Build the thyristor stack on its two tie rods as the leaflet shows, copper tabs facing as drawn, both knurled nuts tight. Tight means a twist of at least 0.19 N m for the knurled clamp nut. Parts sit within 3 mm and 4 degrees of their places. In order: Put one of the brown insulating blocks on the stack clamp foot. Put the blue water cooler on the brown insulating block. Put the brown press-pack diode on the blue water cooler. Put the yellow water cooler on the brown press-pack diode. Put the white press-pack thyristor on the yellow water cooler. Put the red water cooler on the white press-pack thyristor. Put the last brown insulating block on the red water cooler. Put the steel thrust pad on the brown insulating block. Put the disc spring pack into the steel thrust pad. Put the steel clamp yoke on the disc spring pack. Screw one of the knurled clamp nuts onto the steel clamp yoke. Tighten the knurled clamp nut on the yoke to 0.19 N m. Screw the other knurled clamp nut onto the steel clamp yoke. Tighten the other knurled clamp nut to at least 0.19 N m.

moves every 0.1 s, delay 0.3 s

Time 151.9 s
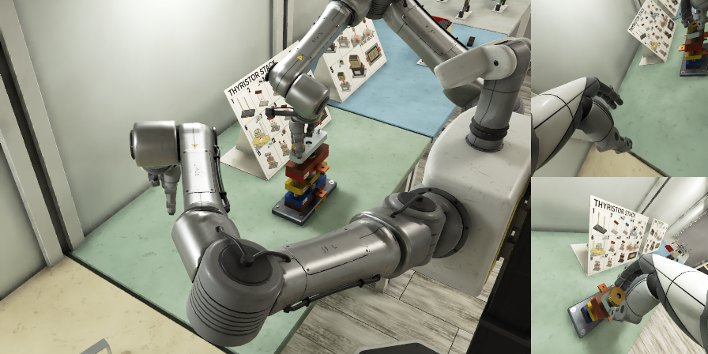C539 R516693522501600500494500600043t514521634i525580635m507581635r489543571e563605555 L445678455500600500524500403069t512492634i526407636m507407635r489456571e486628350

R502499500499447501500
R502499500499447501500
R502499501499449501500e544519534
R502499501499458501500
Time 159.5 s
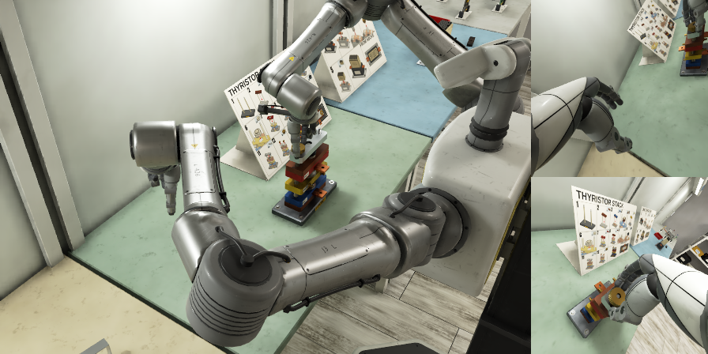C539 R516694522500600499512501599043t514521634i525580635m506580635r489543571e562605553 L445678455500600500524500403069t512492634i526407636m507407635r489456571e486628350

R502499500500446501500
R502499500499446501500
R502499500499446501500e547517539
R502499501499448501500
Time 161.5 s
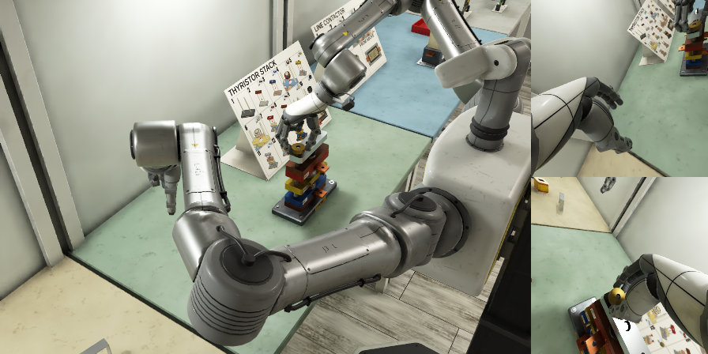C539 R516694522500600499400500499032t514525634i525573636m507573635r489543571e597611582 L445678455500600500524500403069t512492634i526407636m507407635r489456571e486628350

R502499499501546500500t503528492i498485496m499488495r500500497e459482468
R502499499501551500500t505543483i497478492m499481490
R501499499501552499500t505544480i497477491m499478489r500500497e454490461
R501499499501552499500t505543481i496476491r500500497
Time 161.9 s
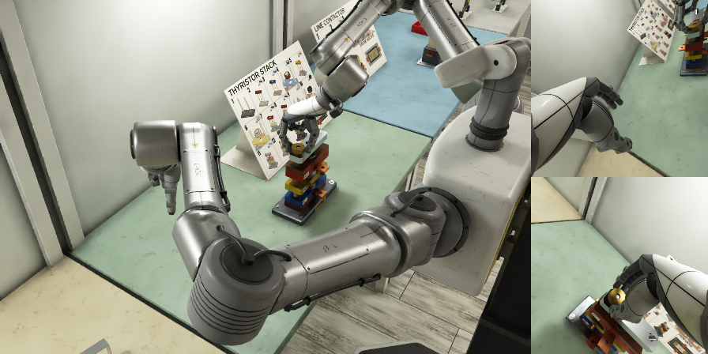C539 R516694522500600499409500541030t515526634i526571636m507572636r489543571e590607577 L445678455500600500524500403069t512492634i526407636m507407635r489456571e486628350

R501498500501552499500t505543481r500500497
R501498500501552500500t505543481r500500497
R501499500501552500500t505543480r500500497e472509478
R501499500500552499500t505543481r500501497
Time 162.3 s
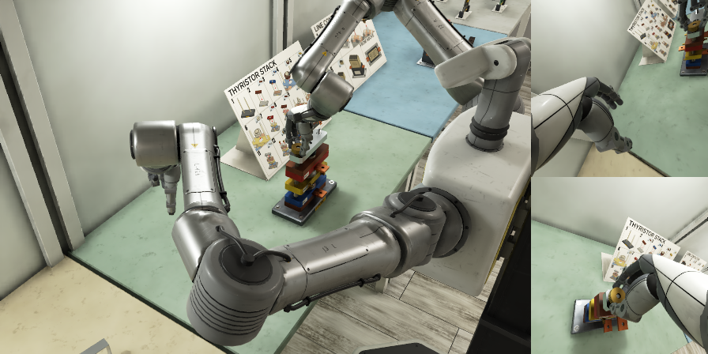C539 R516694522500600499465501594026t515529634i526571635m505571635r489543567e572602561 L445678455500600500524500403069t512492634i526407636m507407635r489456571e486628350

R501499500500551499500t504543481r500501497
R501499500500551500500t504543481e487516497
R502499500500552500500t504543480m501479490r500501498
R502499500499553500500t504543480
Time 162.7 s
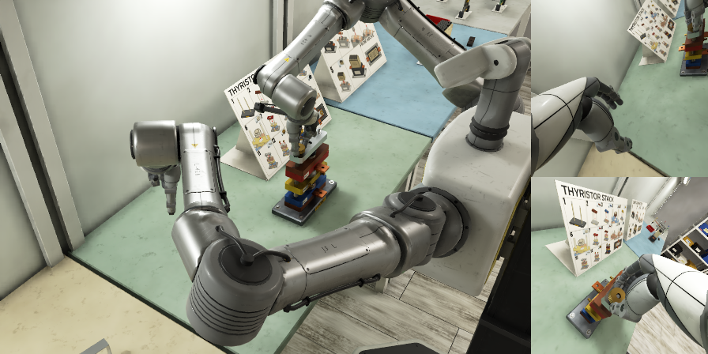C539 R516694522500600500542500591026t515529634i525571635m505571635r489544563e560606553 L445678455500600500524500403069t512492634i526407636m507407635r489456571e486628350

R501498500499552500500t504543481r500501499e500514512
R501498500499551500500t504543480r499502499
R501499500499552500500t504543480
R501498500499552501500t504543480e517508524
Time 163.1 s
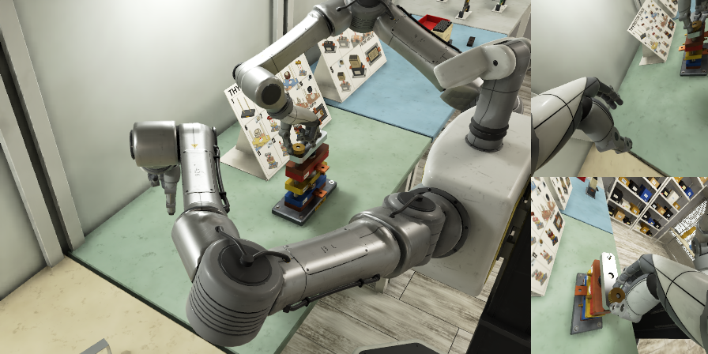C539 R516694522500600501594500534026t515529634i526571635m507571635r489545561e557613554 L445678455500600500524500403069t512492634i526407636m507407635r489456571e486628350

R501498500499552501500t503543480m498479490
R501498500499552501500t503543480i496475490
R501498500499552501500t503543481e532498526
R501498500499552501500t503542481
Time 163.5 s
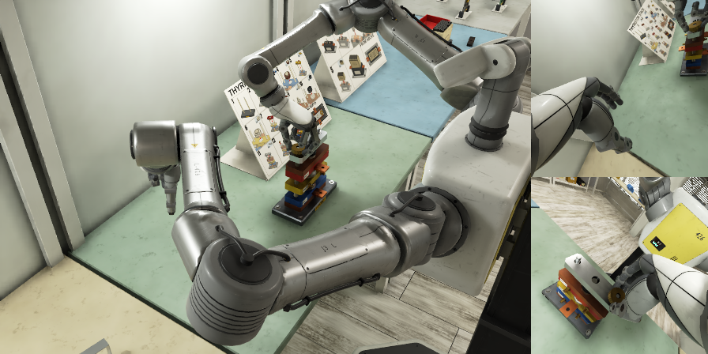C539 R516694522500600501591500458026t515529634i526571635m507571635r488547560e561617562 L445678456500600500524500403069t512492634i526407636m507407635r489456571e486628350

R501498500499552501500t503543481
R501498500499550501500t503543481e539489518
R501498500499541502500t503543480m501480491
R501498500499529502500t503543480
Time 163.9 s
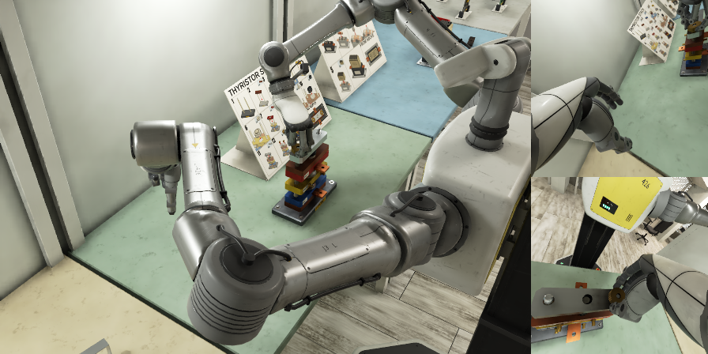C539 R516694522501600502534501406026t515529634i525571635m505570635r488547560e575615573 L445678455500600500524500403069t512492634i526407636m507407635r489456571e486628350

R501498500499516501500t502543480
Rt502543481
Rt502543481
Rt502543481
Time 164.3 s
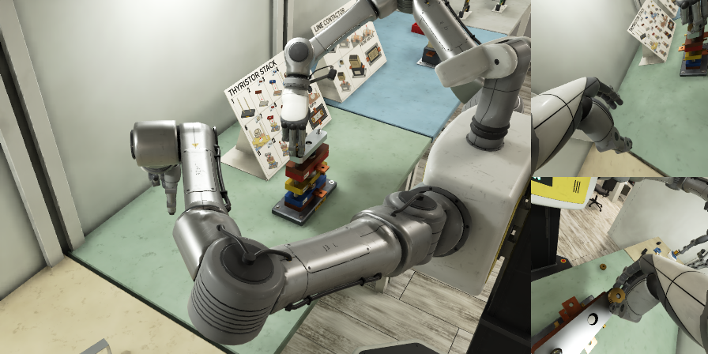C539 R516694522501600500480500402026t515528634i525571635m506571635r488547560e589610579 L445678455500600500524500403069t512492634i526407636m507407635r489456571e486628350

R501498500500502501500t502543481
R501498500500507501500t502543481
R501498500500512500500t502543481
R501498500500513500500t502543481
R501498500500512500500t502543481
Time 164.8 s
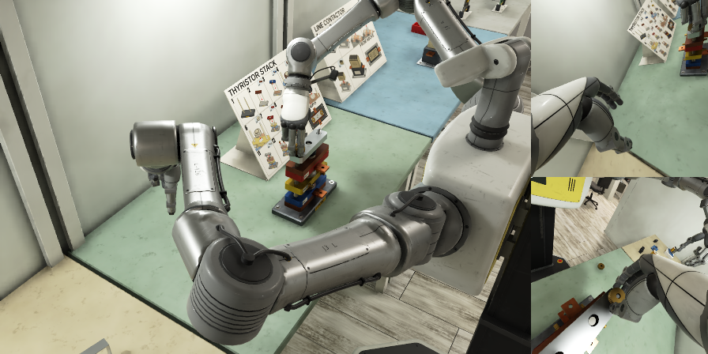C539 R516694522500600500478500403026t515528634i525571635m507571635r488547560e591610579 L445678455500600500524500403069t512492634i526407636m507407635r489456571e486628350

R501498500500517500500t502543480
R501498500500522501500t502543480
R501498500500515501500t501543480
R501498500500506501500t501543480
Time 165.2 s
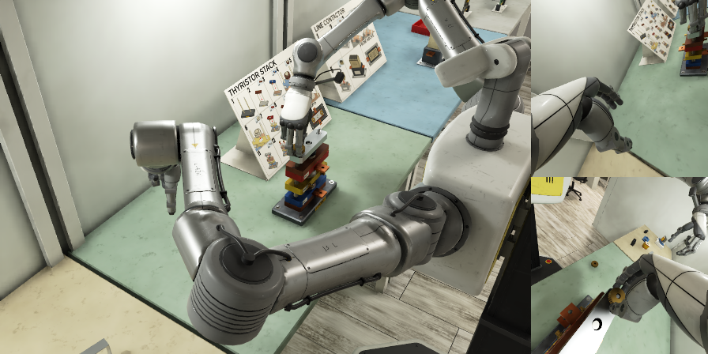C539 R516694522501600500462500408026t515528634i526571635m507571635r488547560e594608579 L445678455500600500524500403069t512492634i526407636m507407635r489456571e486628350

Rt501544480i496477491
Rt501544480
Rt500534488i497482494m499484494
R500497501t500512497i499494498m500494498
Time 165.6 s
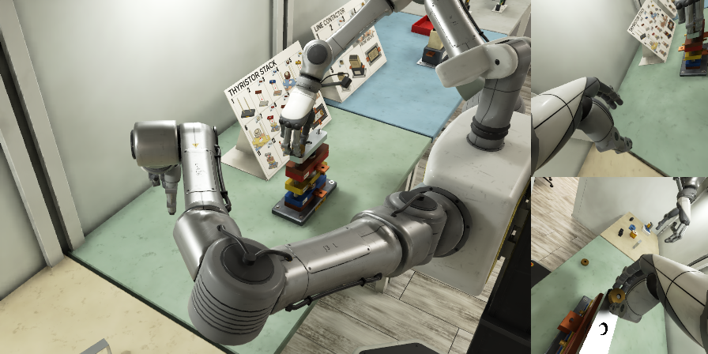C539 R516694521500600500444500417026t515528634i526570635m507571635r488547560e597604578 L445678455500600500524500403069t512492634i526407636m507407635r489456571e486628350

R500496501t500499500i500501500m500500499
Rm500501500
R501496500i499501500
R502493500t500500499m500501500
R502488500t500498500i500502500m500503500
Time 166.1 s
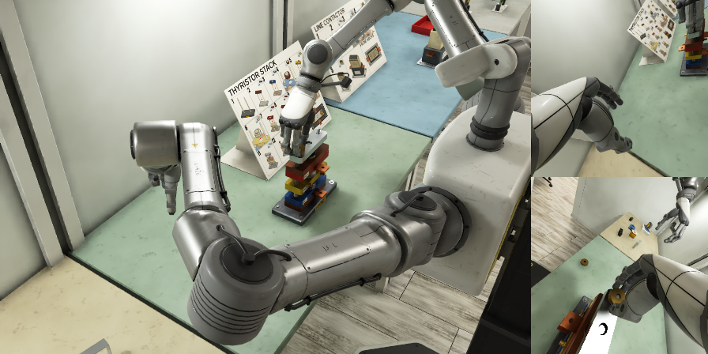C539 R516694521500600500444500417029t515526634i527571635m507572636r488547560e597604578 L445678455500600500524500403069t512492634i526407636m507407635r489456571e486628350

R502481500500499500500t499495500i500506500m500506500r500499503
R502477498500496500500t499493500i500510500m500509500r501497507
R502481495500487499500t499492500i500511500m500510500r501497507
R502488492500478499500t499492500i500511500m500511500r501498507
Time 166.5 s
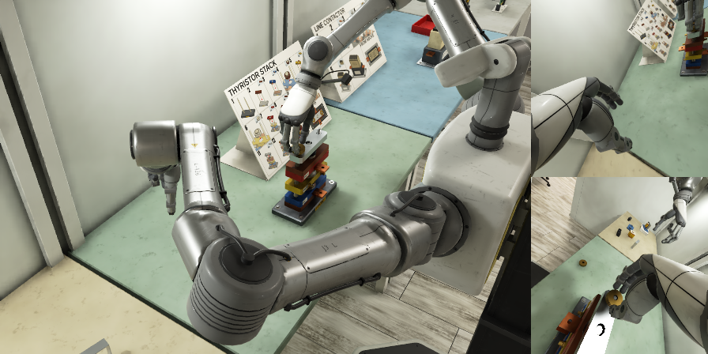C539 R516691522500600500443500418032t514525634i526573636m507573636r488547560e598602577 L445678455500600500524500403069t512492634i526407636m507407635r489456571e486628350

R501494489500469500500t499493500i500508500r500499505
R501497486500463500500e466513494
R501500484500460500500e460513489
R501501483500459500500e458514486
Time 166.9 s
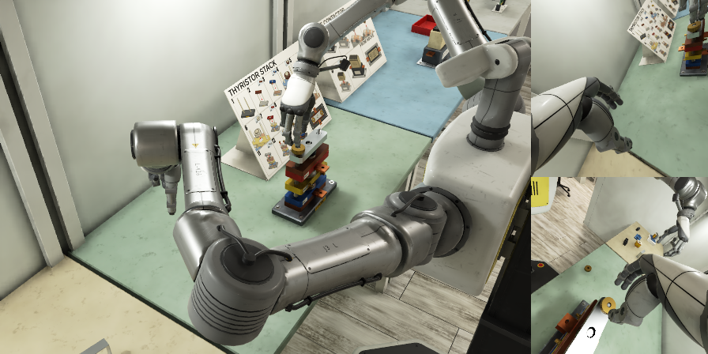C539 R516683519500600500460500408053t513516634i526585636m507585636r489544568e597602576 L445678455500600500524500403069t512492634i526407636m507407635r489456571e486628350

R502503484500458499500e457514482
R502505484500458499500e457512478
R502506484500459499500
R502506484501459500500
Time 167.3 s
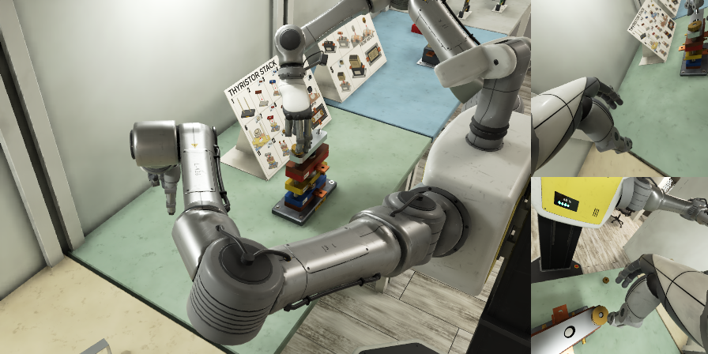C539 R516682513499600500518500402061t512512634i526589636m507589636r489543571e582607572 L445678455500600500524500403069t512492634i526407636m507407635r489456571e486628350

R502506484501458500500
R502507484501458500500
R502508484501459500500e470505466
R502508484501459500500e473503465
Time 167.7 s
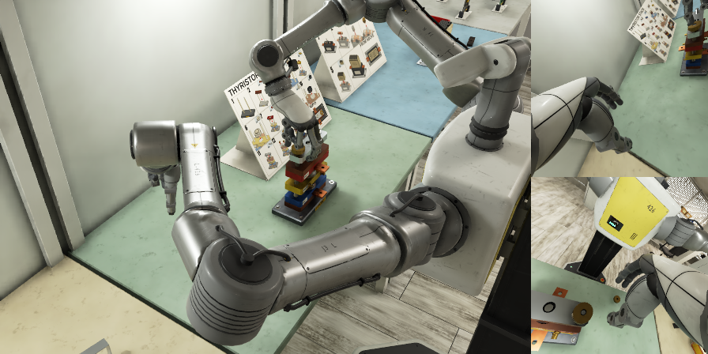C539 R516685506500600500572500431061t512512634i526589636m507589636r489543571e565611563 L445678455500600500524500403069t512492634i526407636m507407635r489456571e486628350

R502509484501459500500e476503466
R502509484501459500500e479502467
R502509484501458500500e483500468
R502509484501459500500
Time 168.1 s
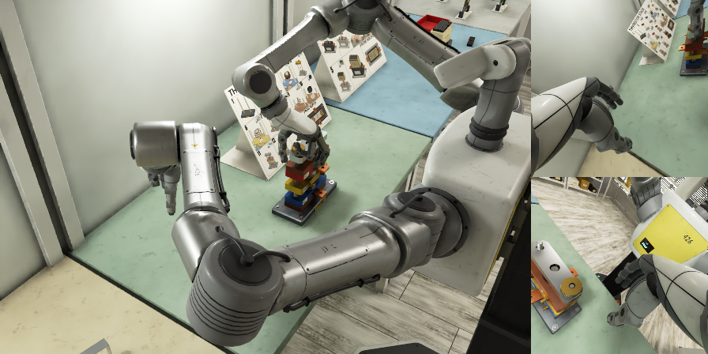C539 R517688499500600500599500487061t512512634i526589636m507589636r489543571e553613549 L445678455500600500524500403069t512492634i526407636m507407635r489456571e486628350

R503510484501459500500
R503511484500459500500
R502511484500459501500
R502511485500460501500e495496479
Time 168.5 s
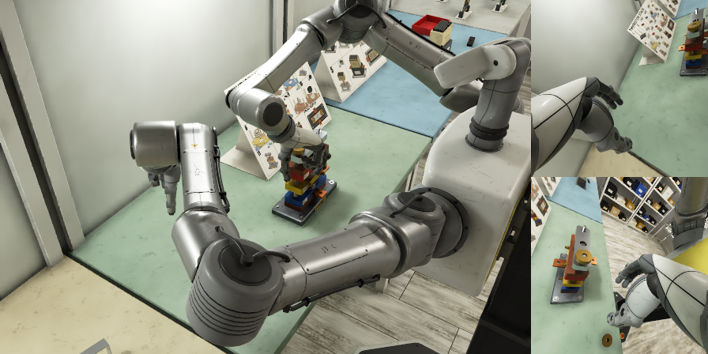C539 R517692492500600500588500547061t512512634i526589636m507589636r489543571e546613537 L445678455500600500524500403069t512492634i526407636m507407635r489456571e486628350

R502512485500460500500e497495482
R502512484500460501500
R502513485500460501500
R502514485500460501500
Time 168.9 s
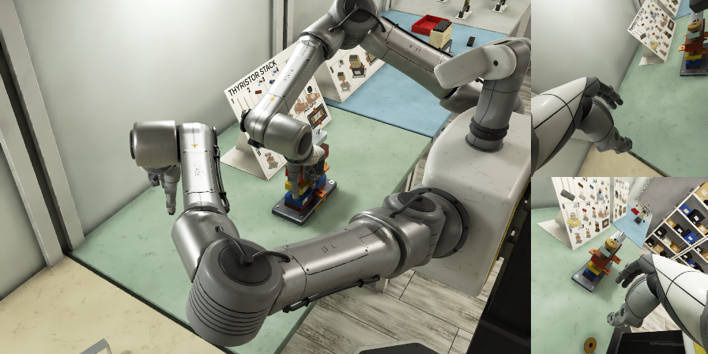C539 R517697485500600500544500590061t512512634i526589636m507589636r489543571e543612527 L445678455500600500524500403069t512492634i526407636m507407635r489456571e486628350

R502515485500460501500
R502515485500461500500
R502517485500461500500
R502519485499461501500
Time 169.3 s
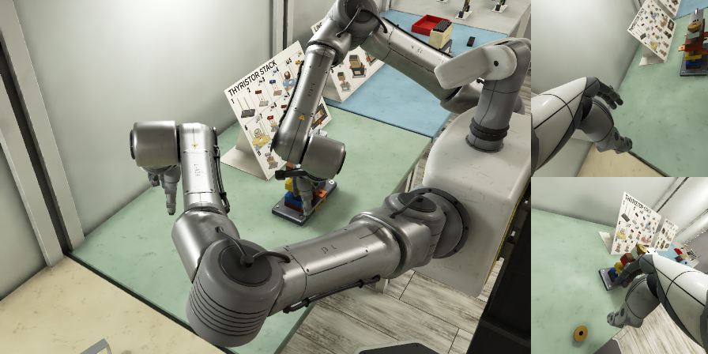C539 R517704479500600500483500599061t512512634i526589636m507589636r489543571e543611523 L445678455500600500524500403069t512492634i526407636m507407635r489456571e486628351

R503521486499462501500e498505505
R503523487499463500500
R502526488499466500500
R502528489499470501500
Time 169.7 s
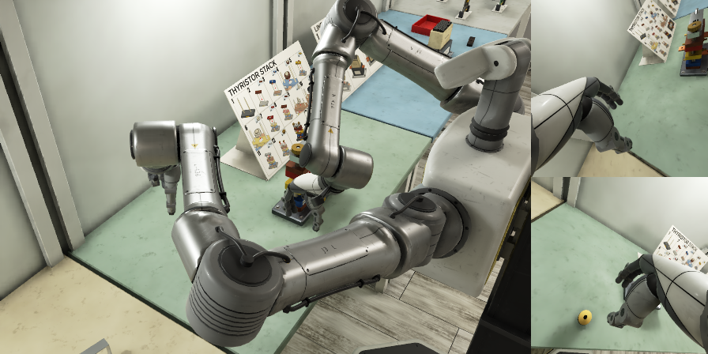C539 R517712472500600500430500571061t512512634i526589636m507589636r489543571e542612523 L445678455500600500524500403069t512492634i526407636m507407635r489456571e486628351

R502529492499478500500
R502529495499487500500
R502523498499494501500
R502515501
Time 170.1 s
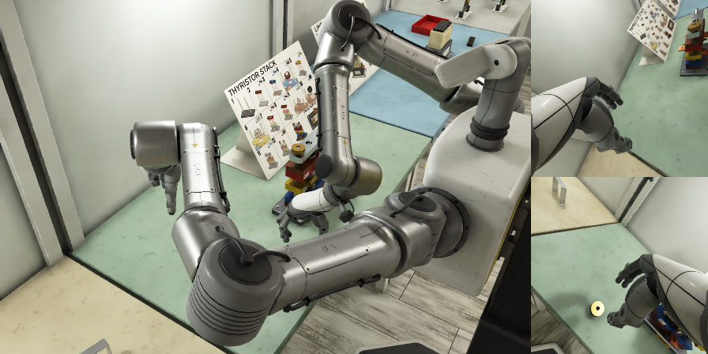C539 R517723466500600501404500526061t512512634i526589636m507589636r489543571e540617525 L445678455500600500524500403069t512492634i526407636m507407635r489456571e486628351

R502507501
hold
hold
hold
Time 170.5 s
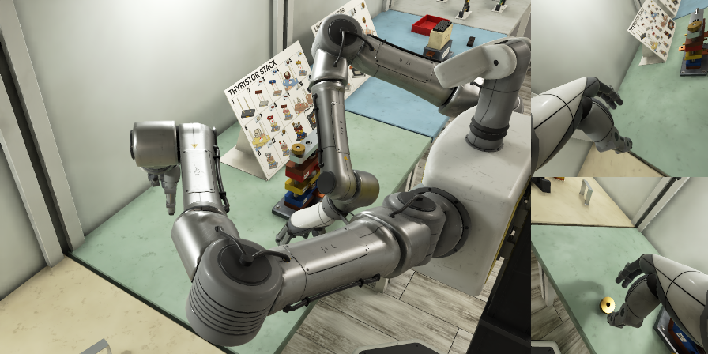C539 R518733465500600500401500514061t512512634i526589636m507589636r489543571e537625524 L445678455500600500524500403069t512492634i526407636m507407635r489456571e486628350

R502504501t501505500i500497500m500496500
R503509502t501506500i500495500m500494500
R504516502
R503520501t501504501i500495500m500494500
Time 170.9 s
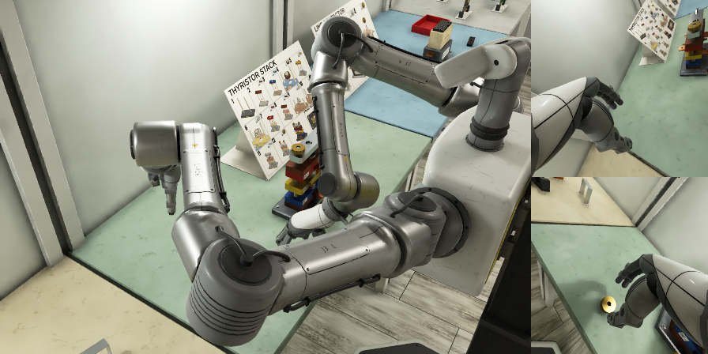C539 R518734465500600500401500514061t512512634i526589636m507589636r489543571e537625524 L445678455500600500524500403069t512492634i526407636m507407635r489456571e486628350

R503518500t501504501i500495500m500494500
R502512500t501504500i500494500m500494500
R501505500t501505500i500494500m500494500
R501501500t501505500i500494500m500494500
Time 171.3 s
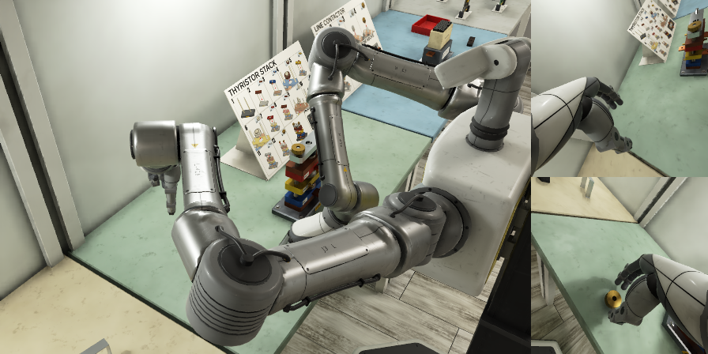C539 R519742465500600500401500514048t513518634i526584636m507582636r489543571e535631524 L445678455500600500524500403069t512492634i526407636m507407635r489456571e486628351

Rt501504500i500494500m500494500
Rt501505500i500494500m500494500
Rt501505500i500494500m500499500
Rt500501500i500494500m500499499
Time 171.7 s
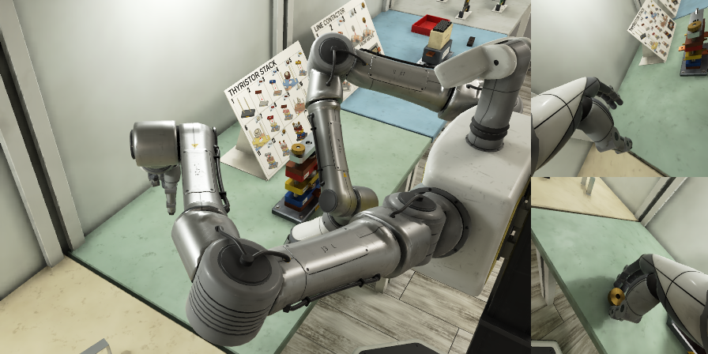C539 R519744465500600500401500514035t514524634i526576636m507574636r489543571e534634523 L445678455500600500524500403069t512492634i526407636m507407635r489456571e486628350

Rt500503499i499498499m500497498
Rt502520495i498491497m499488496r500500499
Rt504536487i497484494m499482493r500500497
Rt504535488
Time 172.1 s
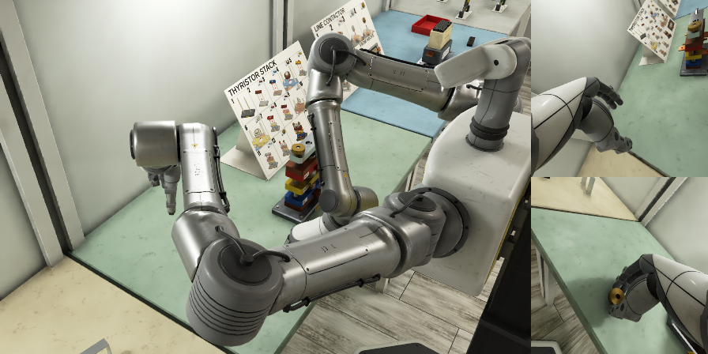C539 R519744465500600500401500514031t514525635i526571636m507573636r489543571e534634523 L445678455500600500524500403069t512492634i526407636m507407635r489456571e486628350

Rt504535487i498483494r500500497
Rt503534487m500482493r500500497
Rt503535487i497482494r500500497
Rt504536486m499481492r500500497
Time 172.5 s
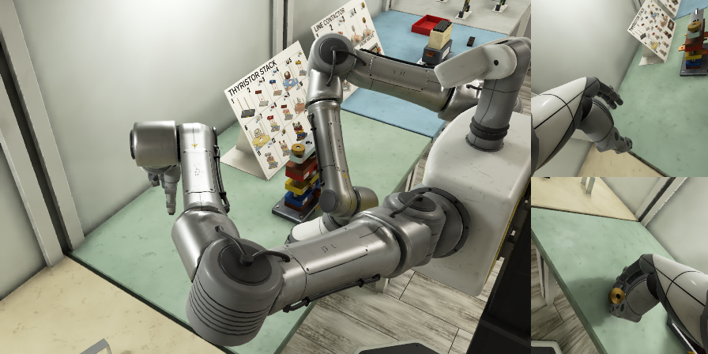C539 R519744465500600500401500514027t515527634i526570635m506571635r489543568e534634523 L445678455500600500524500403069t512492634i526407636m507407635r489456571e486628350

R501498500t504537486i496481494r500501497
R501494500t504538485i497481493m498480491r500501497
R502487501t504538484i497480493r500501497
R502476501t504539484m500480491r500501498
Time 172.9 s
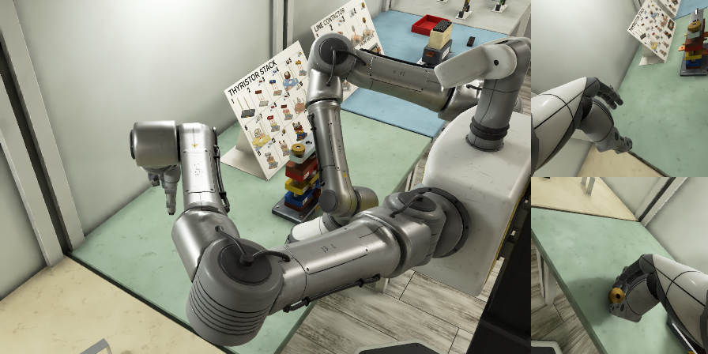C539 R519744465500600500401500514027t515528634i526570635m507571636r489543565e534634523 L445678455500600500524500403069t512492634i526407636m507407635r489456571e486628350

R501465502500499500500t504540483i497479492e512468507
R502454507500498500500t505544480i496477491m500478490r500502499e519458514
R503448512500498500500t505544480e526454522
R505446520500497499500t505544480e534454531
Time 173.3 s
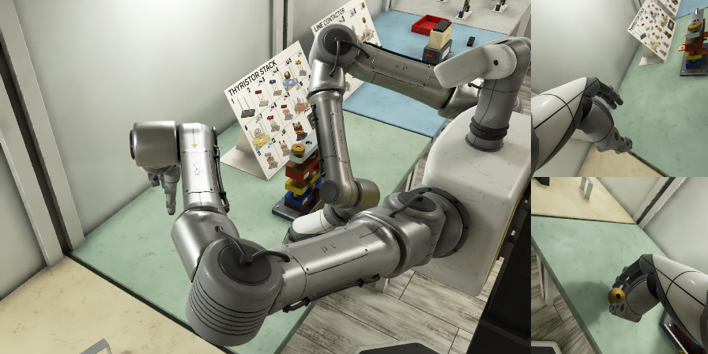C539 R519737466500600500401500514026t515528634i526570635m506570635r489545561e535629524 L445678455500600500524500403069t512492634i526407636m507407635r489456571e486628350

R506448527500497499500t505544480e541457538
R506450535500496500500t504544480e549462544
R507455540500496500500t504544480e555469547
R509459545500497499500t504544480e559477549
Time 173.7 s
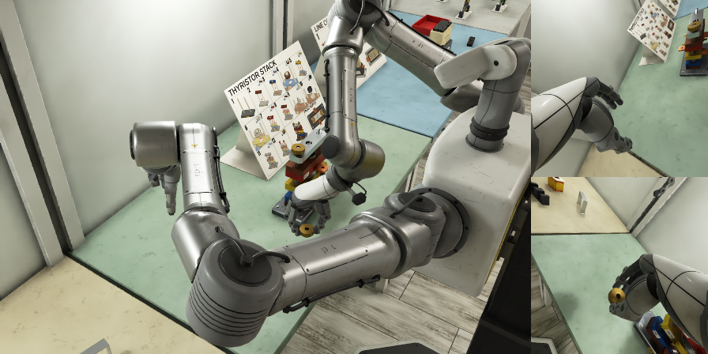C539 R520714472500600500401500510026t515528634i526570635m505570635r489546560e546610533 L445678455500600500524500403069t512492634i526407636m507407635r489456571e486628350

R509464550500497499500t504544480e563486550
R510469553500497500500t504544480e566494548
R510473555500497500500t504544480e567503545
R510476556500497499500t504544480e566510541
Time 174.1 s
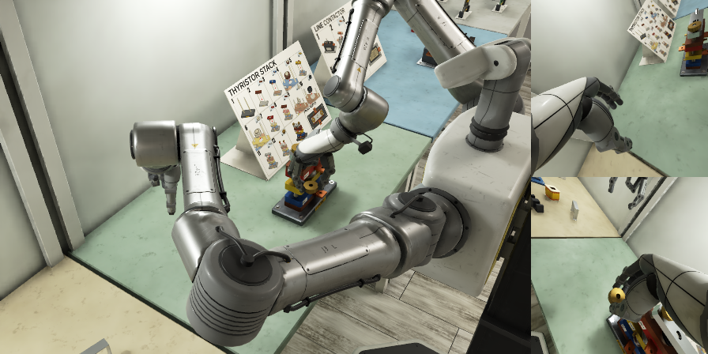C539 R523696490500600500400500505026t515528634i526570635m505570635r489546560e570596553 L445678455500600500524500403069t512492634i526407636m507407635r489456571e486628350

R510480558500498499500t503544480e564517536
R510485559500498500500t503544480e561522531
R510488558500498500500t503544480e555525525
R510492553500498499500t503544480e546524519
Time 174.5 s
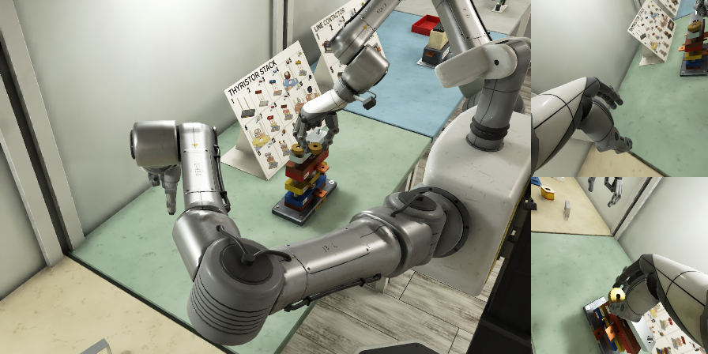C539 R526684514500600500400500500026t515528634i526570635m505570635r489546560e600595572 L445678455500600500524500403069t512492634i526407636m507407635r489456571e486628350

R509498544t503544480
R506505530501499500500t503544480i497476491
R504511517t503544480
R502513507t502544480
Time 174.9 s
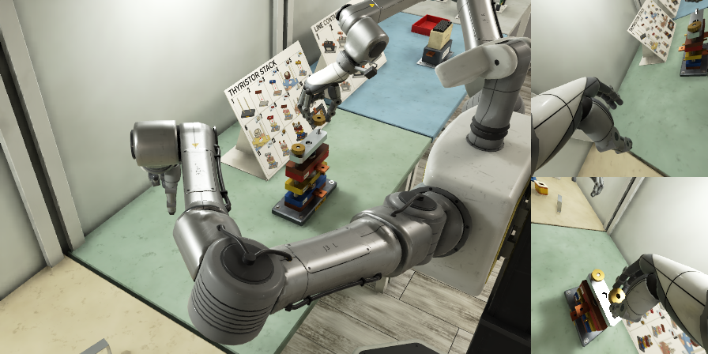C539 R530680538500600499400500497026t515528634i526570635m505570635r489546560e624605583 L445678456500600500524500403069t512492634i526407636m507407635r489456571e486628350

R501512501500500500500t502544480
Rt502543480
R501501500t502543480
Rt502543480
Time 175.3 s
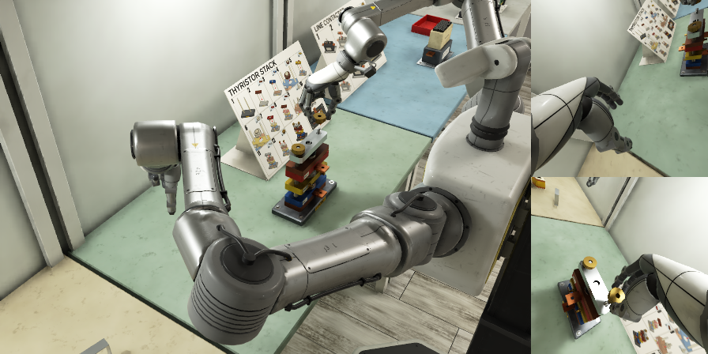C539 R531685545500600500400500496025t515528634i528570635m505569635r489546560e630611586 L445678456500600500524500403069t512492634i526407636m507407635r489456571e486628350

Rt502543480i494476490
Rt502543480m501479490
Rt502543480
R501499499t502543480
Rt502543480m499479491
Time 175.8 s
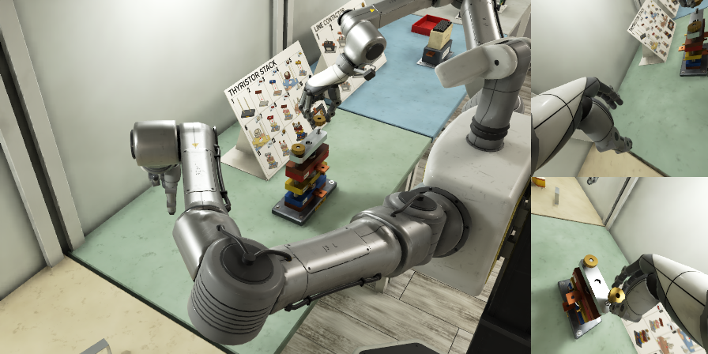C539 R531686545500600500400500496025t515529634i528570635m505570635r489546560e629611587 L445678456500600500524500403069t512492634i526407636m507407635r489456571e486628350

R501499499t502544480m499480491
Rt502544480
Rt502543480m499479490
Rt502543480
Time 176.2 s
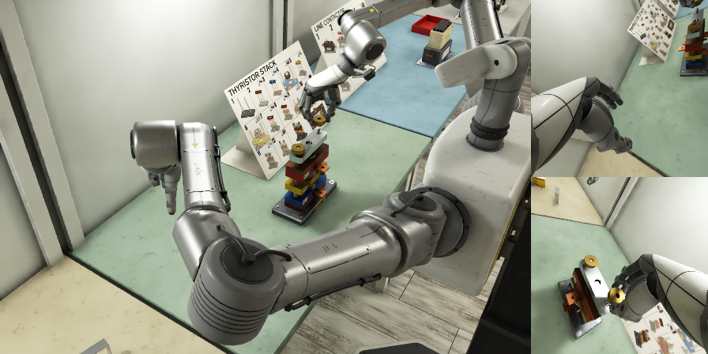C539 R531686545500600500400500496025t515528634i528570635m507570636r489546560e629611587 L445678456500600500524500403069t512492634i526407636m507407635r489456571e486628350

R502500500t502543480
R503502501t502543480
R503504502t502543480
R502506501t502543480i494475490
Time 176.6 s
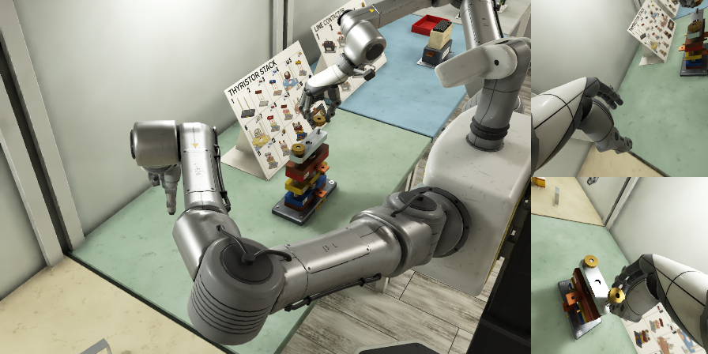C539 R531686545500600500400500496025t515528634i528570635m506570636r489546560e629611587 L445678456500600500524500403069t512492634i526407636m507407635r489456571e486628350

R502508500t502543480
R502508499t502543480
R501506499t502543480
R501503499t502543480
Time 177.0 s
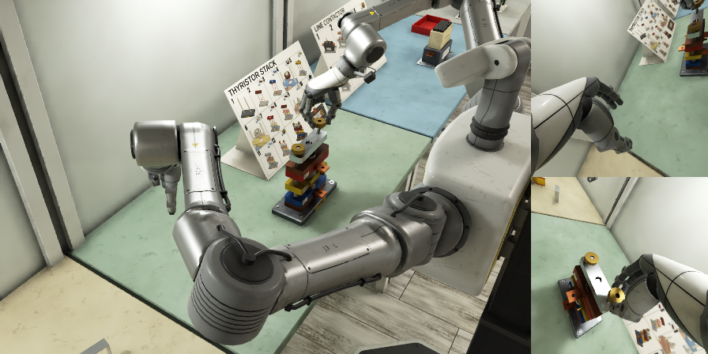C539 R532689545500600500400500496025t515528634i528570635m506570636r489546560e629612587 L445678456500600500524500403069t512492634i526407636m507407635r489456571e486628350

Rt502543480
Rt502543480
Rt502543480
R502500500500501500500t502543480
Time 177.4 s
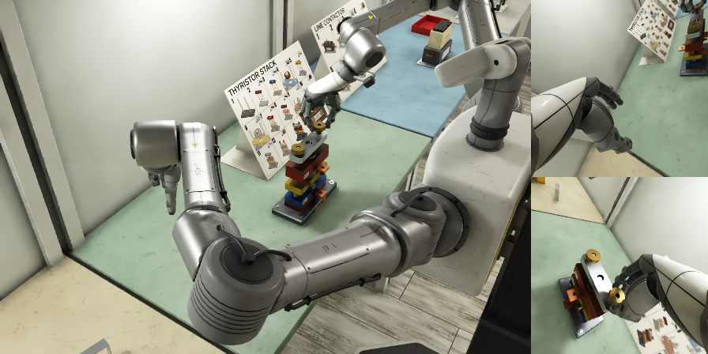C539 R532691545500600500400500496025t515528634i528570635m506570636r489546560e628613587 L445678456500600500524500403069t512492634i526407636m507407635r489456571e486628350

R501503500500502500500t502543480
R501504499500506500500t502543480i494475489e493495498
R501501499500510500500t502543480e492491496
R502501499500518500500t502544480m500480491
R502501499500530500500t502544480i496475490
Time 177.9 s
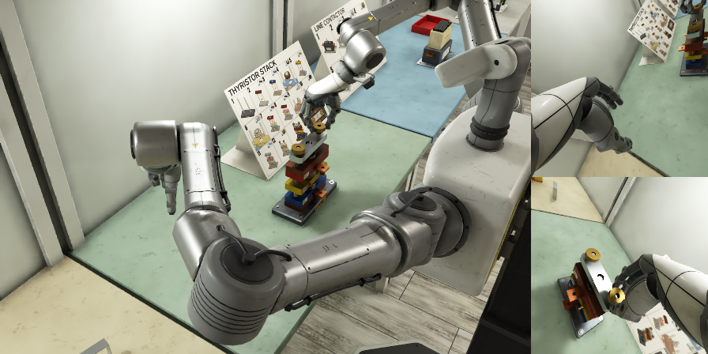C539 R532692545500600500400500499025t515528634i528570635m506570635r489546560e628613588 L445678456500600500524500403069t512492634i526407636m507407635r489456571e486628350

R502501499500541499500t502544480
R501501499500549499500t502544480e448477481
R501501499501553499500t502543480
R501501499501555499500t502544480m499480492e437484472
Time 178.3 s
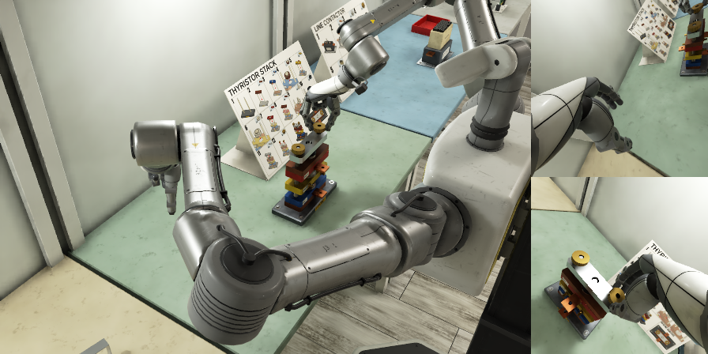C539 R532692545500600499406500534026t515528634i527570635m507570635r489546560e623608585 L445678456500600500524500403069t512492634i526407636m507407635r489456571e486628350

R500501499501555499500t502544480
R500501499501555499500t502544480
R500501499501555499500t502544480e454503478
R500501500500554499500t502544480
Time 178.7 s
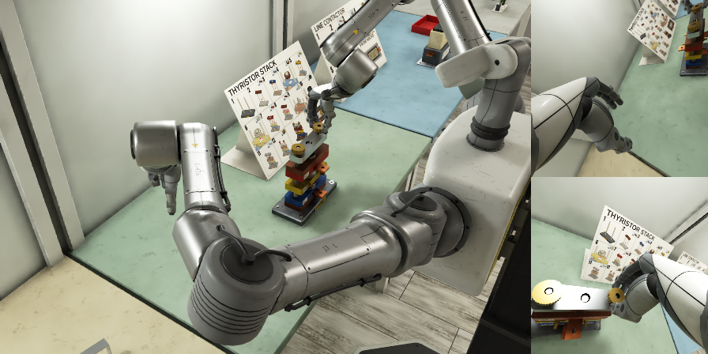C539 R532692545499600499459501591026t515528634i527570635m508570635r489546560e601599576 L445678455500600500524500403069t512492634i526407636m507407635r489456571e486628350

R500501500500554500500t502544480
R500501500500555500500t502544480e477513495
R500501501500555500500t502544480
R500501501500555500500t502544480
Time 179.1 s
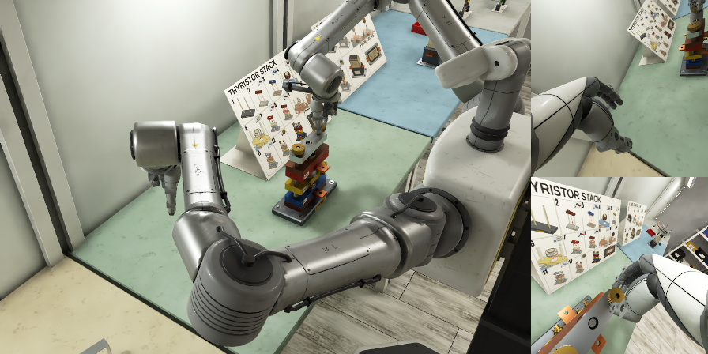C539 R532692545500600500539500592026t515528634i527570635m509570636r489546560e582600567 L445678455500600500524500403069t512492634i526407636m507407635r489456571e486628350

R500501501499555501500t503544480e497515510
R501501502499555501500t503544480
R501501502500555501500t503543480i494475489
R501501502500554501500t503544480e517510517
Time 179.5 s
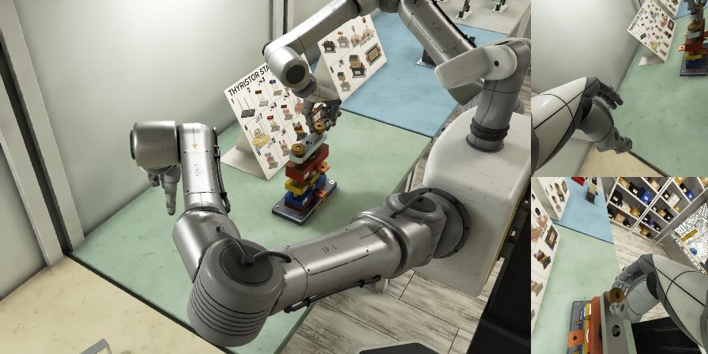C539 R532692545500600501594499533026t515528634i528570635m509570636r489546560e575606567 L445678455500600500524500403069t512492634i526407636m507407635r489456571e486628350

R501500502499555501500t503544480
R501500502499555501500t503544480i497474490m498480491e531504519
R502501502499555501500t503544480
R502501502500555501500t503544480i497474490e544508523
